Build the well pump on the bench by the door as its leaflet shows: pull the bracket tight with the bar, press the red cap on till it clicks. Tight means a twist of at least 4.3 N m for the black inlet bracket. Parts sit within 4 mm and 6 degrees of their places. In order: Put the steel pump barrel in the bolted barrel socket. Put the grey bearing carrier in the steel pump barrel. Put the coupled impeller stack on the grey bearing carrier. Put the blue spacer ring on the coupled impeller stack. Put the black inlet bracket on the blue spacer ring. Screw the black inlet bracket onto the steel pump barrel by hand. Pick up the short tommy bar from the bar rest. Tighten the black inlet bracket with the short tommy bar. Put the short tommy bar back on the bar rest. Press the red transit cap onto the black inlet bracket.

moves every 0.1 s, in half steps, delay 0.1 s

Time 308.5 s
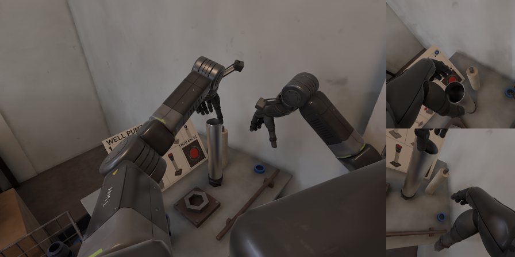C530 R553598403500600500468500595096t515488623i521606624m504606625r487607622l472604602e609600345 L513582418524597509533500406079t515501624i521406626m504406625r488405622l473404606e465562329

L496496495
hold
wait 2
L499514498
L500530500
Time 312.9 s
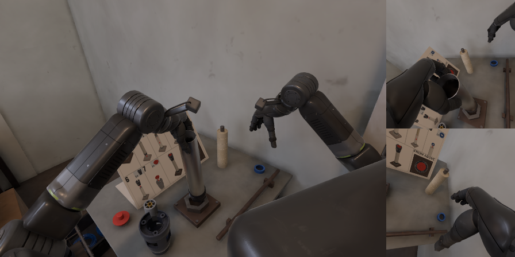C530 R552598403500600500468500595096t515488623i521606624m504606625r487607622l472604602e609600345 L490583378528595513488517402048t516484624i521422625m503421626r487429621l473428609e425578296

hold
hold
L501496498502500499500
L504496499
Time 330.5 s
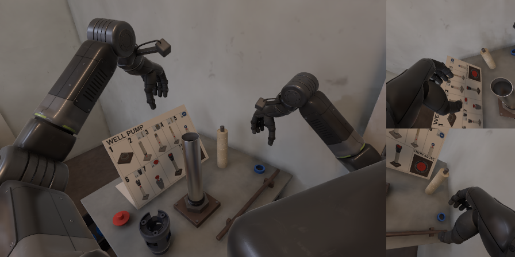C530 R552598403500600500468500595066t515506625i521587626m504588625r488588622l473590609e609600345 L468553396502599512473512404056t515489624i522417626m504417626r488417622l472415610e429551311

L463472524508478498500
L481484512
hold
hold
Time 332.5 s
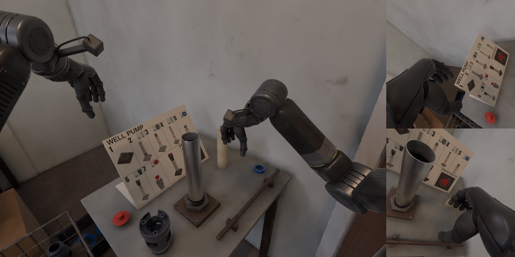C530 R522597387500600500453500588066t515506625i521587626m504588625r488588622l473590609e590600342 L431547371499598518505518402056t515489624i522417626m504417626r488417622l472415610e417548281

hold
hold
hold
hold
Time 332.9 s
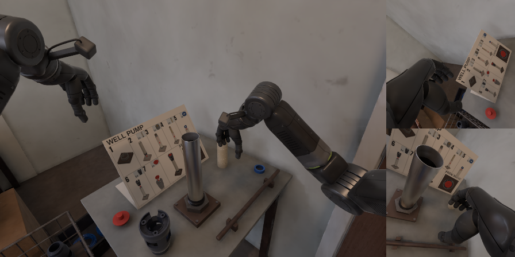C530 R521598388500600499451501587066t515506625i521587626m504588625r488588622l473590609e587600341 L430547371498599517507517402056t515489624i522417626m504417626r488417622l472415610e416548275

hold
hold
hold
hold
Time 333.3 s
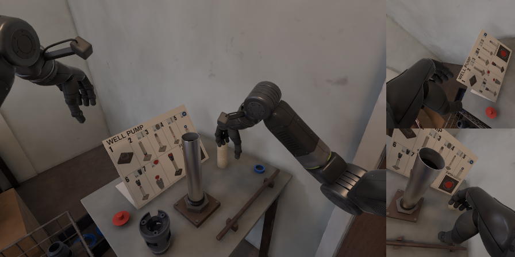C530 R520598387500600500451500587066t515506625i521587626m504588625r488588622l473590609e587600341 L429547369498598517507518402056t515489624i522417626m504417626r488417622l472415610e416548275

hold
hold
R500492519499504504500
R500488542498508507500
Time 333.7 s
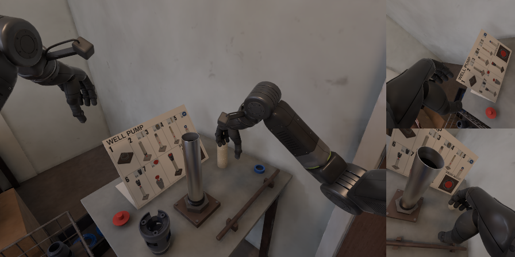C530 R521598387500600500451500587066t515506625i521587626m504588625r488588622l473590609e587600341 L429547370498598517507517402056t515489624i522417626m504417626r488417622l472415610e416548275

R499482571495512512500
R500480590494516514500
R504482603495518518500
R509490610496520520500
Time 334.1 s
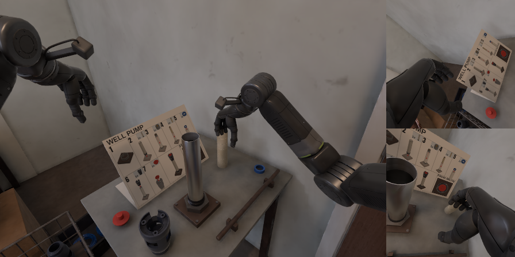C530 R520595402492600496459500591066t515506625i521587626m504588625r488588622l473590609e584596344 L429547370498598517507517402056t515489624i522417626m504417626r488417622l472415610e416548275

R513498611496522520500
R515504610496522520500
R514510609496520520500
R512512609495518518500
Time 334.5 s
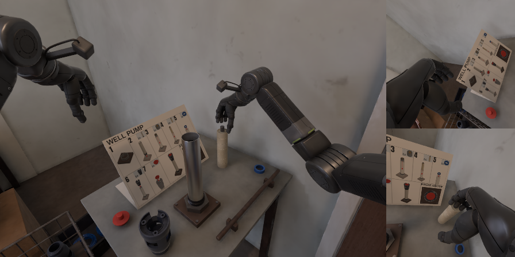C530 R522595424478597494472500596066t515506625i521587626m504588625r488588622l473590609e580590349 L429547370498598517507517402056t515489624i522417626m504417626r488417622l472415610e416548275

R511518603496518516500
R507524590500516513500
R503534558500510508500
R502536529
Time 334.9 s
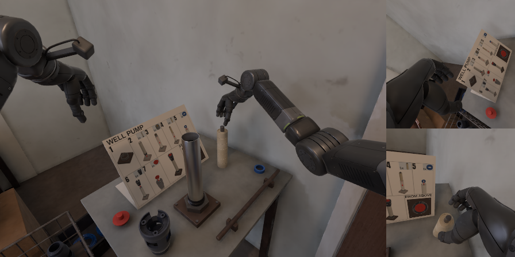C530 R523599444467594494483501598066t515506625i521587626m504588625r488588622l473590609e574581354 L429547370498598517507517402056t515489624i522417626m504417626r488417622l472415610e416548275

R502526508
hold
hold
hold
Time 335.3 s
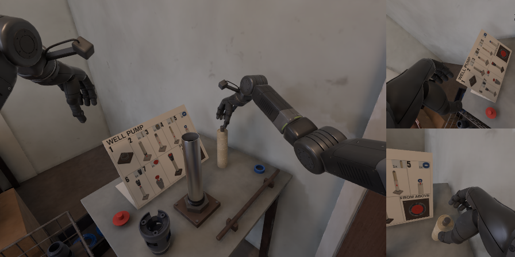C530 R523604446466594494484500599066t515506625i521587626m504588625r488588622l473590609e573580355 L429547370498598517507517402056t515489624i522417626m504417626r488417622l472415610e416548275

R499516498
R499534498
R499552498500502500500
R499554498
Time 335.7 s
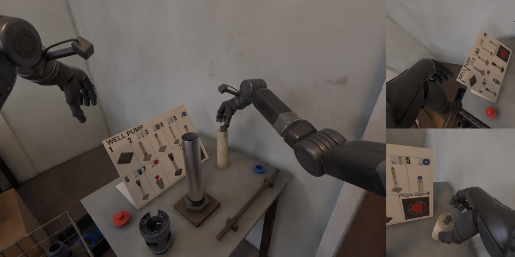C530 R523609446466594494484500599066t515506625i521587626m504588625r488588622l473590609e572581354 L429547370498598517507517402056t515489624i522417626m504417626r488417622l472415610e416548275

R501550498
R501538498
R501518498
R501506498
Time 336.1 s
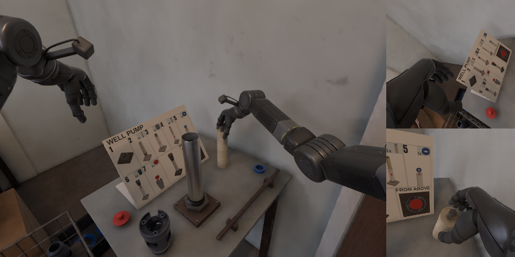C530 R523618446466594495484500599066t515506625i521587626m504588625r488588622l473590609e572584352 L429547370498598517507517402056t515489624i522417626m504417626r488417622l472415610e416548275

hold
hold
Rt500504500i500496500m500494500r500495500l500493500
Rt500509500i500490500m500489500r500489500l500488500
Rt500510500i500489500m500488500r500488500l500488500
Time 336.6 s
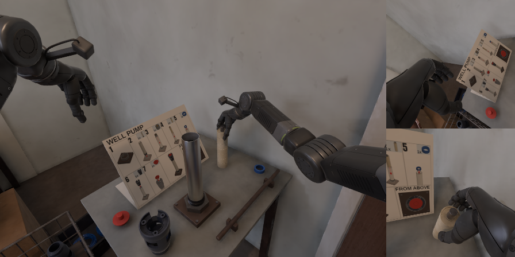C530 R523618446466594495484500599062t515508625i521585626m504585625r488585622l473585609e572585352 L429547370498598517507517402056t515489624i522417626m504417626r488417622l472415610e416548275

Rt500510500i500489500m500488500r500488500l500488500
Rt500510500i500487500m500488500r500488500l500488500
Rt500502500i500491500m500499500r500495500l500496500
Rt501516497i500494498m500497498
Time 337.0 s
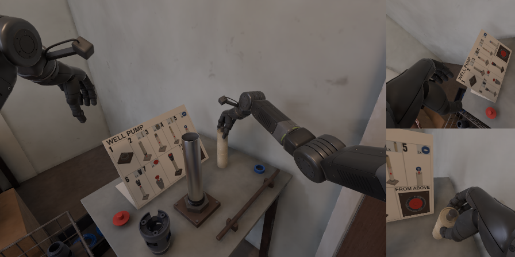C530 R523618446466594495484500599042t515515625i521572626m504573626r488569622l473569609e572585352 L429547370498598517507517402056t515489624i522417626m504417626r488417622l472415610e416548275

Rt503534490i499488496m500494497
Rt503536489i499485495m500491497
Rt503532490i499481495m501487496r500499500
R499486496t502529491i499479495m501485496r500496500l500496500
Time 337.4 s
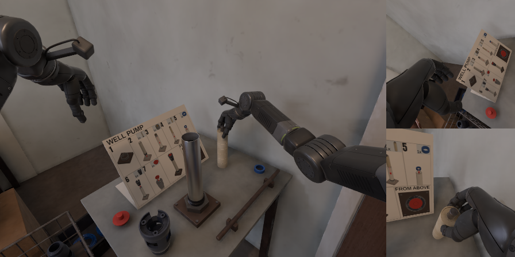C530 R523619446466594495484500599039t515521624i521574626m503576625r488570622l473571609e572585352 L429547370498598517507517402056t515489624i522417626m504417626r488417622l472415610e416548275

R499466496
R498436492t502530491l500497500
R497410482502498501500t503535488i500478494m501485496
R491394465502494501500t503540486i500476493m501484496
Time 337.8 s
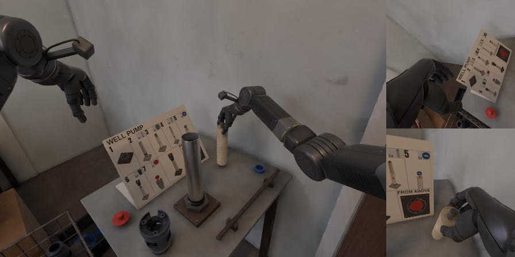C530 R523611446466594495485500599039t515519624i521573626m504574625r488566622l473568609e572584353 L429547370498598517507517402056t515489624i522417626m504417626r488417622l472415610e416548275

R485394450502490501500t504543483i499474492m501483495
R482396441502488501500
R481398437502490501500
R480398435501490502500r500494498
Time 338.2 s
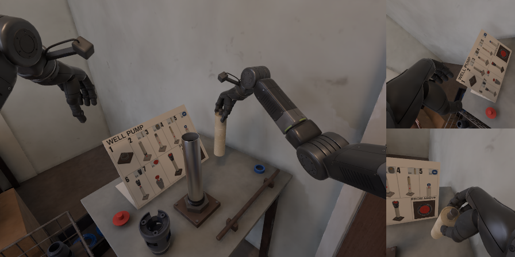C530 R520591436466594495479497598039t515520624i521573626m504574626r487566622l473568609e574584353 L429547370498598517507517402056t515489624i522417626m504417626r488417622l472415610e416548275

R481400437501488502500
R480398435502486501500
R478400436502486501500m500482494r501499500
R476400434502486501500
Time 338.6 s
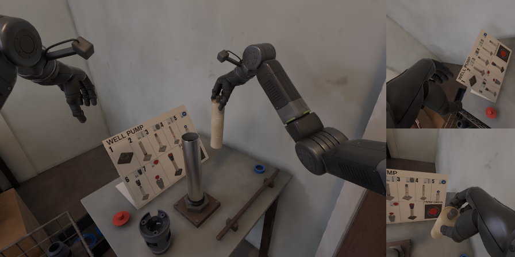C530 R516572424465594494471495596039t516520624i521573626m504574626r487564621l473568609e573581354 L429547370498598517507517402056t515489624i522417626m504417626r488417622l472415610e416548275

R474402437502484501500
R470402436502480501500
R467402435505476503500
R467406435505476503500
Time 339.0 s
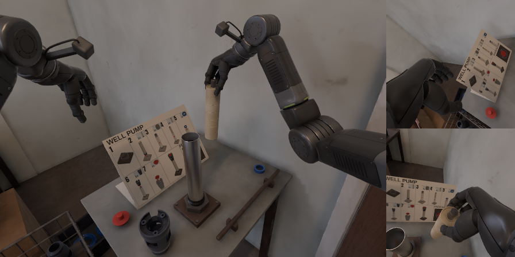C530 R511554412465594492460493592039t516520624i521573626m503574626r488564621l473568609e569574357 L429547370498598517507517402056t515489624i522417626m504417626r488417622l472415610e416548275

R466408435505476503500e483444514
R461412428507476502500e503440516
R457424421507476502500e517442516
R452444418505480503500e516452512
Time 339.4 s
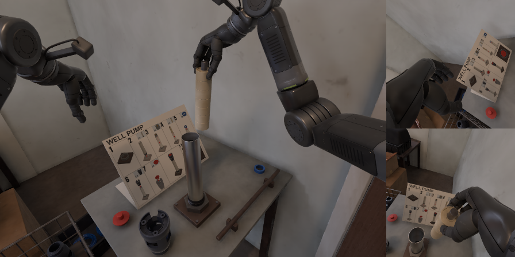C530 R503537398466594491446488584039t516520624i521573626m503574626r488564621l473568609e566563360 L429547370498598517507517402056t515489624i522417626m504417626r488417622l472415610e416548275

R450464419503484503500e515464508
R459490433501488504500e512480505
R474514458e515502502
R490524480e515516500
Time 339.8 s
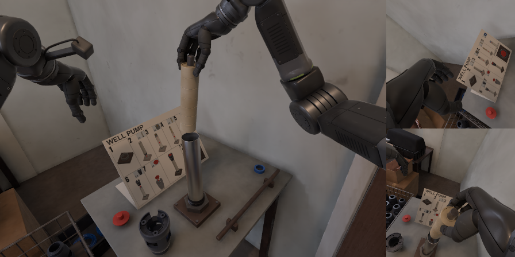C530 R494532384465593490438486577039t516520624i521573626m503574626r488564621l473568609e569555362 L429547370498598517507517402056t515489624i522417626m504417626r488417622l472415610e416548275

R498516494
hold
hold
Rt502542483r500499500
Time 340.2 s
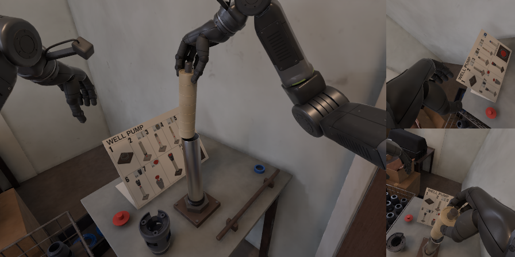C530 R493535383465593489438486577039t516520624i521573626m503574626r488564621l473568609e571557362 L429547370498598517507517402056t515489624i522417626m504417626r488417622l472415610e416548275

R501498498
R503502497504500499500
R503508497505500496500
R506510494505500496500r501500500
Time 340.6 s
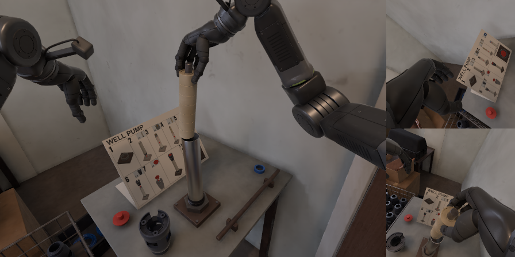C530 R493535383465593490438485577039t515520624i521573626m503574626r487564622l473568609e571557362 L429547370498598517507517402056t515489624i522417626m504417626r488417622l472415610e416548275

R508510491503500497500
R506506492501500498500
R505504494499500498500
R500502500497500497500r500498499
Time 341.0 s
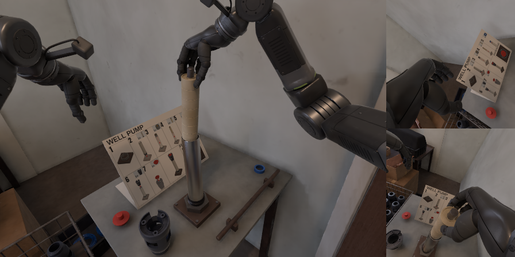C530 R494538382468594492438485577039t515520624i521573626m503574626r488565622l473568609e572559362 L429547370498598517507517402056t515489624i522417626m504417626r488417622l472415610e416548275

R495504506494500495500
R490502509494500495500
R490504509494500495500
R492502509494500495500
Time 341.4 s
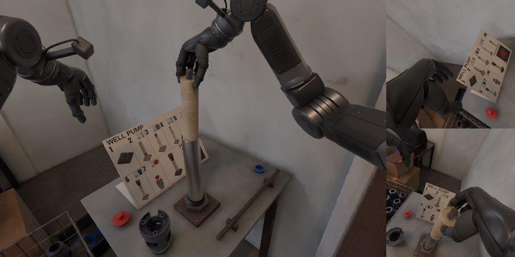C530 R493539384470595488437490577039t515520624i521573626m503574626r487565621l473568609e571558362 L429547370498598517507517402056t515489624i522417626m504417626r488417622l472415610e416548275

R494502508494500495500
R495500506
hold
Rt502542483m502481493r501497500
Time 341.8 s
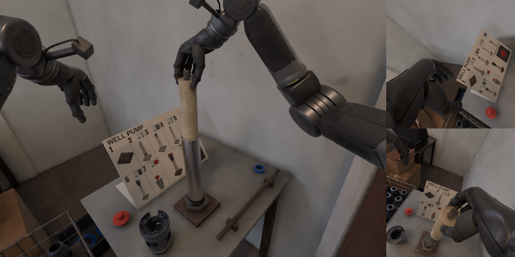C530 R492540386473595485437494577039t515520624i521573626m503574626r487565621l473568609e569557362 L429547370498598517507517402056t515489624i522417626m504417626r488417622l472415610e416548275

hold
Rr500498500
R500502500499500498500r500501500
R494512506494500495500
